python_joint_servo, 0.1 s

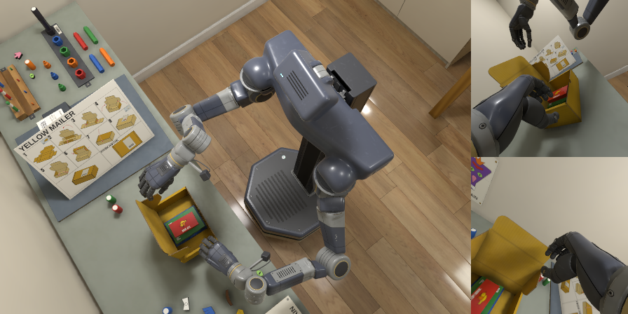R joints 12 74 -42 101 19 -99 39, 574 -59 1170, 44 4 -89, 89 7 45, 24, tips 15 28 124, 21 68 125, 4 67 125, -12 68 121, -28 70 109. L joints 58 53 -62 85 110 -74 -63, 506 151 984, 15 -53 -83, -22 80 -55, 36, tips 15 -22 124, 21 -72 125, 4 -72 125, -13 -73 121, -27 -75 110. Torso joints 550. Base. Camera 474 380 2372, -14 -32 -94, -85 53 -5
right.servo_j([0.213, 1.297, -0.726, 1.771, 0.336, -1.732, 0.689])
right.gripper.move(0.024)
right.move_thumb(0.015, 0.028, 0.124)
right.move_index(0.021, 0.068, 0.125)
right.move_middle(0.004, 0.067, 0.125)
right.move_ring(-0.012, 0.068, 0.121)
right.move_little(-0.028, 0.070, 0.109)
left.servo_j([1.013, 0.932, -1.076, 1.485, 1.927, -1.288, -1.091])
left.gripper.move(0.036)
left.move_thumb(0.015, -0.022, 0.124)
left.move_index(0.021, -0.072, 0.125)
left.move_middle(0.004, -0.072, 0.125)
left.move_ring(-0.013, -0.073, 0.121)
left.move_little(-0.027, -0.075, 0.110)
torso.move(0.550)
base.move(0.000, 0.000, 0.000)

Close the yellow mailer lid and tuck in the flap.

right.servo_j([0.085, 1.407, -0.739, 1.534, 0.306, -1.728, 0.726])
right.gripper.move(0.021)
right.move_thumb(0.015, 0.029, 0.124)
right.move_index(0.021, 0.066, 0.125)
right.move_little(-0.027, 0.069, 0.109)
left.servo_j([0.897, 0.961, -1.023, 1.251, 2.050, -1.436, -1.291])
left.gripper.move(0.039)
left.move_thumb(0.015, -0.020, 0.124)
left.move_index(0.021, -0.074, 0.125)
left.move_middle(0.004, -0.074, 0.125)
left.move_ring(-0.013, -0.074, 0.121)
left.move_little(-0.027, -0.076, 0.110)
